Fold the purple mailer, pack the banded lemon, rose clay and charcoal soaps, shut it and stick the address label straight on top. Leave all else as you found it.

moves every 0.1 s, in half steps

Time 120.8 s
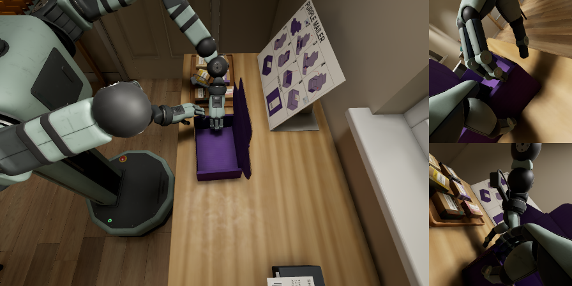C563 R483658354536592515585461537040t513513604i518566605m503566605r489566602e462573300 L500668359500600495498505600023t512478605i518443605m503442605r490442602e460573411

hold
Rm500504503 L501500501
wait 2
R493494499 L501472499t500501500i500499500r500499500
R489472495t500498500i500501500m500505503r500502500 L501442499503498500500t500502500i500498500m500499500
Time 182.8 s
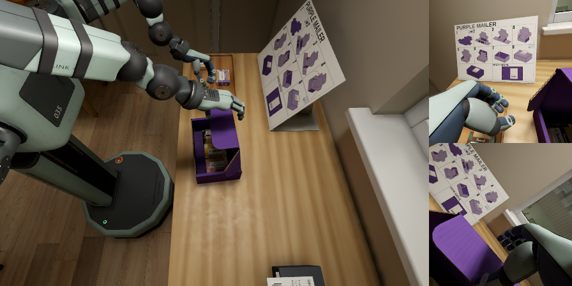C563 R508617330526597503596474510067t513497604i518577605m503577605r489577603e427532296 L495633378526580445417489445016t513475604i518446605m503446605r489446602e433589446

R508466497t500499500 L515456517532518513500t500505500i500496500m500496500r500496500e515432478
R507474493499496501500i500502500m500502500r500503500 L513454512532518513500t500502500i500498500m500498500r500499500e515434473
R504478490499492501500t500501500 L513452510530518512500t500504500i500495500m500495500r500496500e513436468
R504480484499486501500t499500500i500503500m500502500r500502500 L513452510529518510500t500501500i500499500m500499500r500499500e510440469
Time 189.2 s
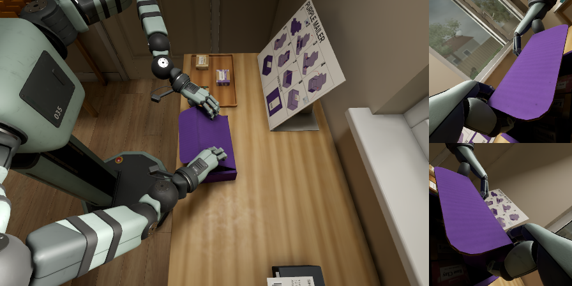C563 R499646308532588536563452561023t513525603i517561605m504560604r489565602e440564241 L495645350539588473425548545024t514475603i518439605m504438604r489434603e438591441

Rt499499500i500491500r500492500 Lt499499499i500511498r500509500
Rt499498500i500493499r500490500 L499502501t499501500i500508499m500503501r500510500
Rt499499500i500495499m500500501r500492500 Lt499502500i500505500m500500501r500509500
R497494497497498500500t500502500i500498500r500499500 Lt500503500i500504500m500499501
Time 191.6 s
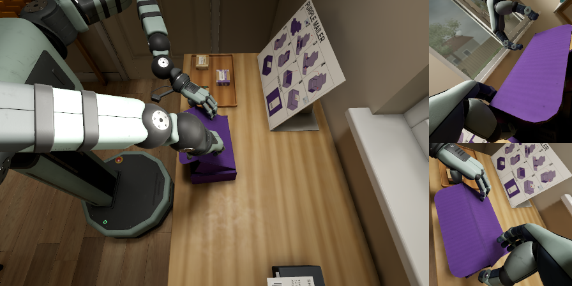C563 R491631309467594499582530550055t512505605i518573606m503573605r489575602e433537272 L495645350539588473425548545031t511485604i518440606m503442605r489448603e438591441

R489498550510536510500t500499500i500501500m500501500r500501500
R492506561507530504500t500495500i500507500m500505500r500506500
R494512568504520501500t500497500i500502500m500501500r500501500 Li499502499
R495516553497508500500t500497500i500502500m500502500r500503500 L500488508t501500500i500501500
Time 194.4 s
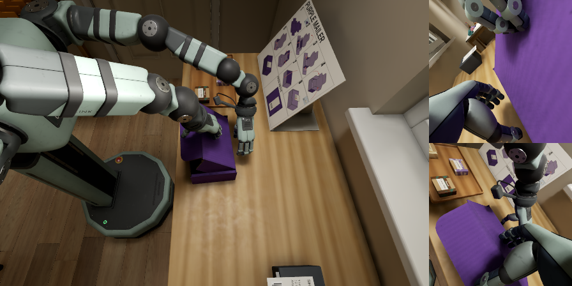C563 R489634325465593504589532533076t512495605i518584606m503584605r489584602e436538283 L521662332490599498481500598054t512494605i518427606m503427606r489427602e459594381

L486522500
hold
hold
Ri500498500
hold
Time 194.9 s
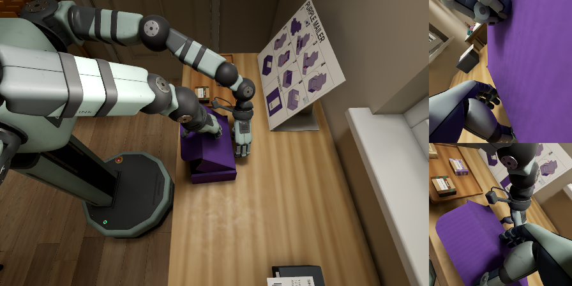C563 R489634325465593504589532533076t512495605i518583605m503584605r489584602e436538283 L519666332490599498481500598054t512494605i518427606m503427606r489427602e459595383

hold
L496496502
L494494503
hold
hold
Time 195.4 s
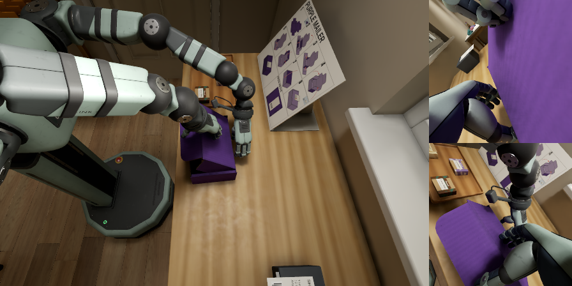C563 R489634325465593504589532533076t512495605i518583605m503584605r489584602e436538283 L519665332490599498481500598054t512494605i518427606m503427606r489427602e459594384

hold
R499504499503498491500t500502500i500498500m500498500r500498500 L492500500
R499508499505496483500t500506501i500496501r500496500 L489498500500498500500
R497508497506496479500t501520501i500488501m500494500
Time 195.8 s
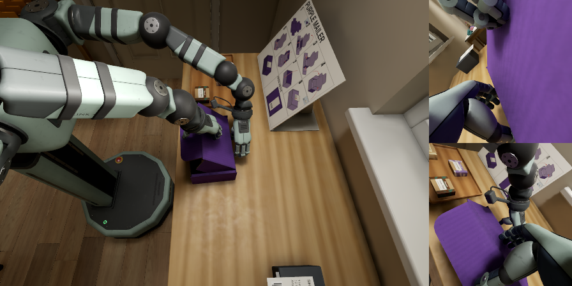C563 R490635325470595505590526535072t512497605i518582605m503582605r489582602e435537282 L519665332490599498481500598054t512494605i518427606m503427606r489427602e459594385

R498508496506496476500t501525500i499485501m500492500r500496500
R498512496509496473500t501527498i499483500m500491500r500496500
R499514499512496470500t500512499i500491500m500496500
R499514499510496471500t500513496i500485498m500488499r500495500
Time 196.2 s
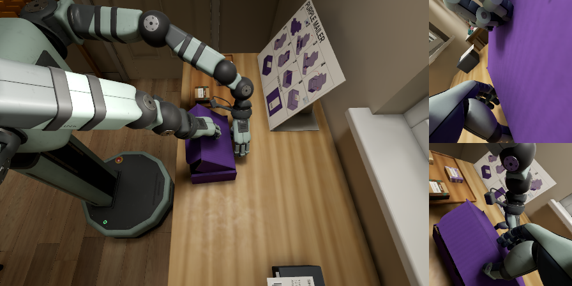C563 R490637325489599511592506539042t513518606i517570606m503574605r489577602e435537279 L518665332490599498480500598054t512494605i518427606m503427606r489427602e459593385

R500514500509496476500t500507498i500490499m500492500 L497500500
R501512499508496480500t500502500i500499500m500499500r500499500
R501512499507496481500t500501501i500502500m500506500r500502500
R501512499507496481500t500501501i500503500
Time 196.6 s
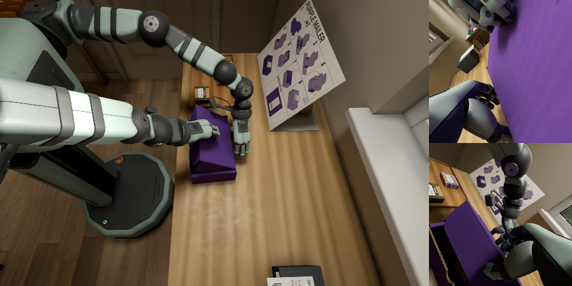C563 R491639325505599516590489541039t514517605i518567606m503570605r489575602e436539275 L518665332490599498480500598054t512494605i518427606m503427606r489427602e459594385

R500514500507494481500t499503500m500502500r500501500
R497516500508492480500t499503500m500501500 Lt501500500
R494522500509492478500i500501500m500501500r500501500
R490528499513492474500t499500500i500504501m500504501r500504500
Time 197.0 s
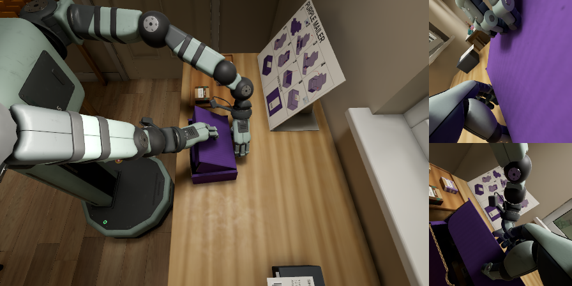C563 R490642325517596522586474545043t514515606i518570606m503572605r489576602e440544270 L518665332490599498480500598054t512494605i518427606m503427606r489427602e459594385

R486532498513494474500m500503500r500503500
R490524496509498484500t498500499i499503500m500501500r500501500
R496512499504498493500m500499500r500499500
Rm500498500r500498500
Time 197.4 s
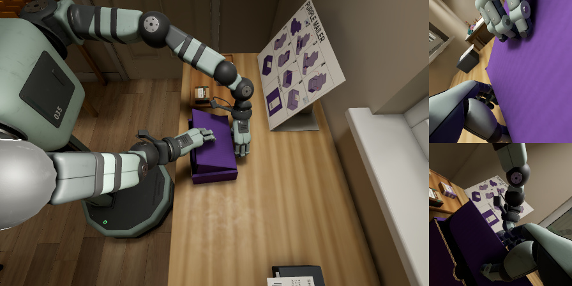C563 R489647324528592529580461545048t515514605i517575606m503575605r489579602e446553263 L518665332490599498480500598054t512494605i518427606m503427606r489427602e459594385

Rt497499499i500505499r500499500
R500502500t498499499i501503499r500497500 Lt501500500
R493514499503500497500t499505499i501499500m500499500r500493500
R487524499506502497500t499507499i500496500m500498500 Lt502500500
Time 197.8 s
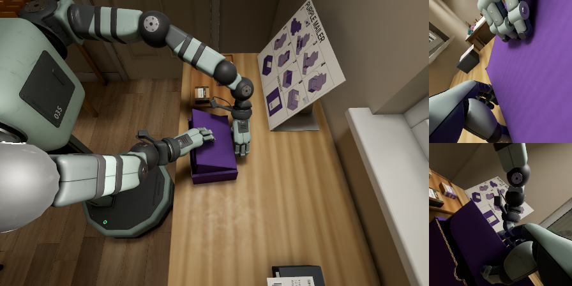C563 R488648324529591529580460545051t514513604i518578605m503574605r489575602e446555262 L518665332490599498480500598054t512494605i518427606m503427606r489427602e459593385

R487518499500504508500t499504500r500496500e507510501
R490506499492504523500t499497500i500497500m500498500r500501500
R493498502489506526500t498492500i500497500m500499500r500502500
R492496500491508524500m500497500
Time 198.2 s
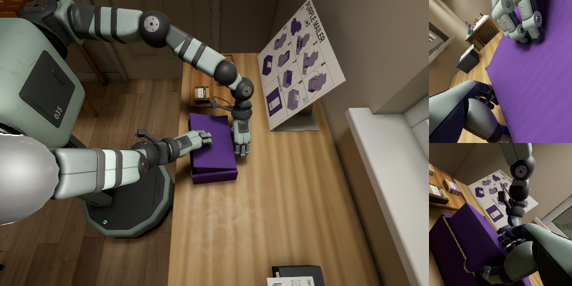C563 R486650324520594527585470543053t513510605i517576605m504576605r489573602e445552265 L518665332490599498480500598054t513494605i518427606m503427606r489427602e459593385

R490498499492508523500t499492500i500499500m500499500r500503500
R490500499494506521500t500496500i500499500m500498500r500502500
R486512498502504516500t500496500i500502500m499500500r500504500 Lt500501500
R481524496507502510500
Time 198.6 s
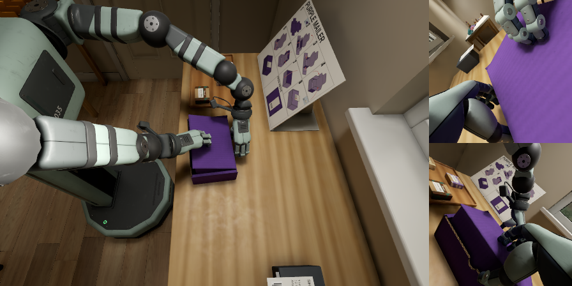C563 R484650324507597523590484540061t512504605i517575605m503579605r489576602e443547270 L518665332490599498480500598054t513494605i518427606m503427606r489427602e459593385

R486520498t500498500m500497500 Lt499500500
R493508499
R496502502501500501500m500495500
hold
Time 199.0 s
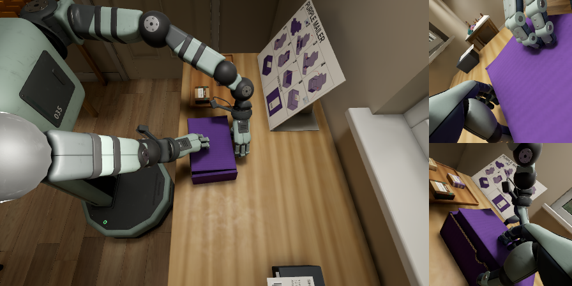C563 R483653323506596526591484539064t512502605i517577605m503580605r489578602e445550268 L518665332490599498480500598054t513494605i518427606m503427606r489427602e459593385

Rm500494500
hold
R496506502503500497500m500494501
R493510502503500494500
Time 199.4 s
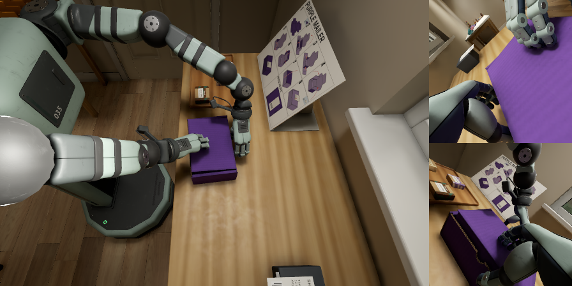C563 R483653324507596527591483538063t512502605i517577605m503577605r489578602e445550268 L518665332490599498480500598054t513494605i518427606m503427606r489427602e459593385

R493512502503500494500t500499500i500501500
R494512500503498494500
R494512500504498493500m500497500
R494512500504500493500m500498500r500501500
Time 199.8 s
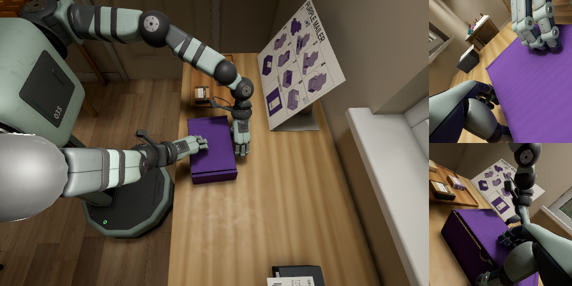C563 R482656324511595529589477539063t512501605i517578605m503576606r489578602e447555265 L518665332490599498480500598054t513494605i518427606m503427606r489427602e459593385

R494512500505500494500m500499500
R494512500505500494500
R496512499504500493500m500499500
R497510500m500499500
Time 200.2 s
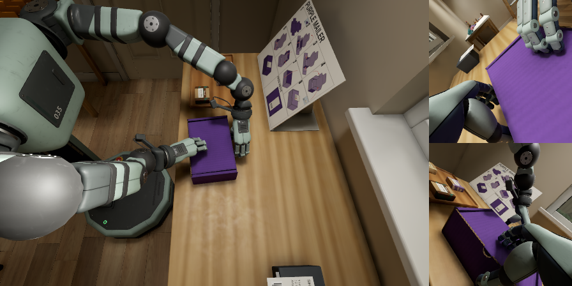C563 R482658324516593532588472538064t512501605i517578605m503577605r489578602e449560262 L518665332490599498480500598054t513494605i518427606m503427606r489427602e459593385

hold
Rm500499500
hold
Ri500499500m500498500
R497482497500502500500t500501500m500499500r500498500 L503486503500498500500
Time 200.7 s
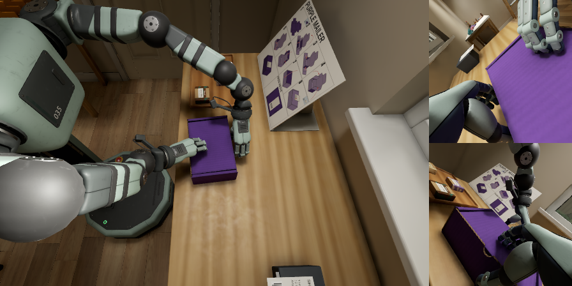C563 R481658323516593532588472538064t512501605i517577605m503577605r489579602e450561262 L518665332490599498480500598054t513494605i518427606m503427606r489427602e459593385

R496456493500502497500t500507500i500495500m500497500r500496500 L513468507500494500500m500501500r500501500
R499442480500504494500t501518500i500490501m500495500 L512452508499494499500t500499500
R505444463501508493500t500499500i500499500m500499500r500501500 L502444504499494499500t500493500i500503500m500502500r500505500
R518452440504510490500t500498500i500499500m500498501r500498500 L497442503500494500500t500498500i500501500r500502500
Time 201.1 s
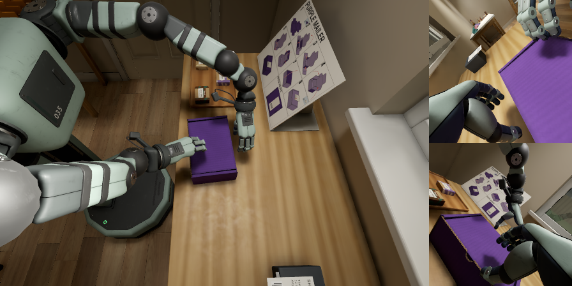C563 R482647318521592532588468534052t513509605i517572606m503574605r489576602e443553258 L521655333490599497476501597050t513491605i518428606m503429606r489430602e459589386

R530458418504512487500t500497499m500499500r500500499 L499440501500494497500t500496500i500504500m500505500r500504500
R538468404504514487500t500499500i500500499m500499500r500496500 L497452500500494497500t500496500i500504500m500505500r500505500
R541472398504514487500t500510500i500494500m500497500r500495500 L496466502499494499500m500505500
R541478401504512487500t500502500i500499500m500498500r500498500 L493480504499494499500t500496500i500505500m500506500r500505500
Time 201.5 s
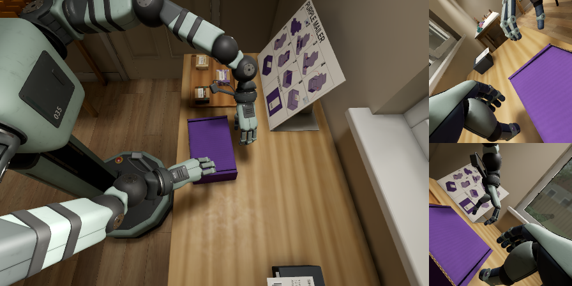C563 R491641297532589532588459524048t513510605i517570605m504572605r490572602e432553241 L521646333492600496472501596041t513487605i518432606m503434606r489435602e458581390

R538482404502512489500t500504500i500497500r500496500 L492488509498492496500t500496500i500505500m500505500r500504500
R537484405502512489500t501512498i500491499m500495499 L489492514498488496500t500496500i500505500m500506500r500505500
R534486408502510489500t500501500i500498500m500498500r500498500 L486494517497488497500t500496500i500506500r500504500
R534488408502510489500t500499500i500499500r500497500 L482494522497488497500t500496500i500506500m500505500r500505500
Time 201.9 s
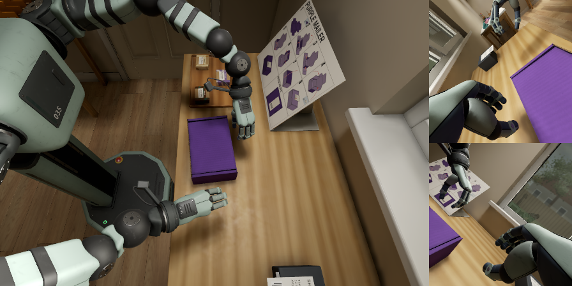C563 R499638277542585531586452517038t513516604i517565605m504568605r490569602e423557230 L519645335495600494464504593030t513483605i518439606m503441606r489440602e457578397

R535488407501510490500t499496500i500501500m500497500r500497500e471524467 L480492525498486496500t500496500i500506500m500504500r500504500
R534488406501510490500r500497500 L475494529497484494500t500495500i500506500m500505500r500505500
R533490407501510490500m500499500r500499500 L473494532497482494500t500495500i500505500m500504500r500504500
R534492406501510490500t500501500i500499500m500498500r500498500 L470494538497482494500t500495500i500505500m500505500r500505500
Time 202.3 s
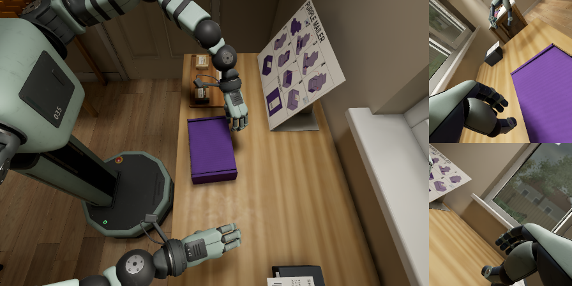C563 R506636257550582529583446510040t512513604i517565605m504566605r490566602e417562223 L514644341499600492453507588019t513477605i518446606m503446606r489445602e454576410

R534492406503510491500t500504500i500498500m500499500r500497500 L469496539497482494500t500495500i500504500r500504500
R534492406503508491500t500500501i500500501m500500501r500499500 L467498541497480494500t500495500i500505500m500505500r500505500
R534494406503508491500t500502500i500498500m500497500r500498500 L465496544497478492500t500495500i500504500r500504500
R534494406503508491500t500504500m500499500r500498500 L459498547497478492500t500495500i500507500m500506500r500505500
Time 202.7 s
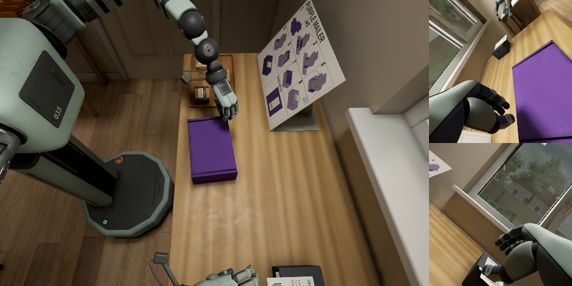C563 R514635236556578528581441504036t512515605i517564605m504564605r490564602e415568220 L508643350506599490441511580008t513472605i518451606m503451606r489451602e449574423

R533496407501508493500t500501500i500499500r500499500 L458498548496478493500t499495500i500507500m500506500r500505500
R523496434500506494500t500501500m500499500r500499500 L469498536498482496500t499494499i500506499m500506499r500505500
R509498470t501509498i500495499m500496499 Lt500494500r500505500
Rt500500499i500498500m500498500 Lt501495499i500504499
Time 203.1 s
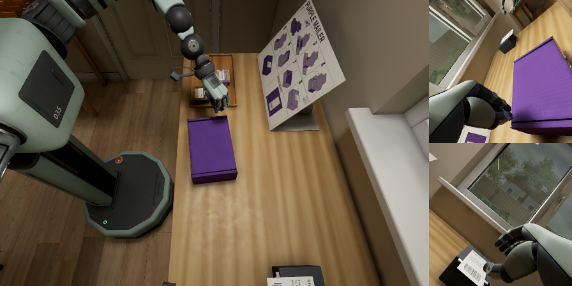C563 R518635224559576526579439501028t513521604i517561605m504562605r490563602e417574219 L503643356510599490433514573000t512466605i518457606m503458605r489457602e443573432

Rt500498500 Lt502485494i499510496m500504498
Lt503474486i498517492m501508496
Rt500498501i500501500 Lt502483492i498511495m500506497
L497500503t502494498i499506498m500502499
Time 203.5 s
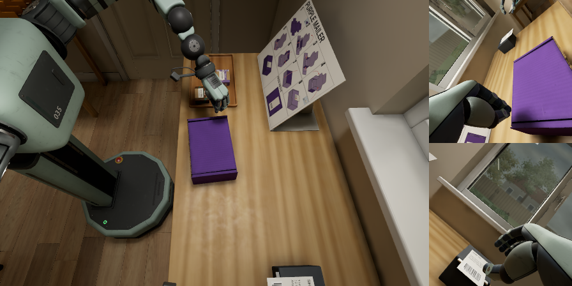C563 R518635224559576526579438501032t513517604i517561605m504562605r490562602e417574219 L503643355509599490434514573000t511462603i516458605m503459605r489458602e443573431

R497496506 L500500503t501501500i501502499m499500500
hold
R497496506 Lt501500499
hold
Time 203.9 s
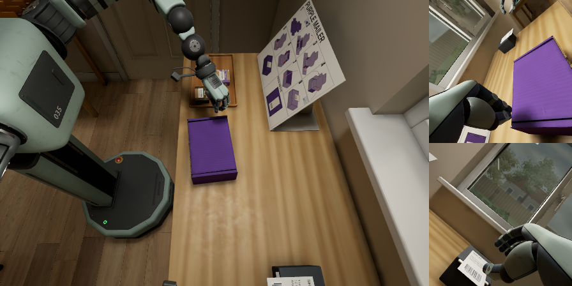C563 R518635225559576526579439501032t513517605i517562605m504562605r490562602e417573219 L503643356509599490434514573000t511465604i518460605m503459605r489458602e443574431

Lt501498499i500499500
R499498501 Li500499500m500501500
R506520503500498492500
R514548502501498482500 Lm501501500
R517568499501500476500
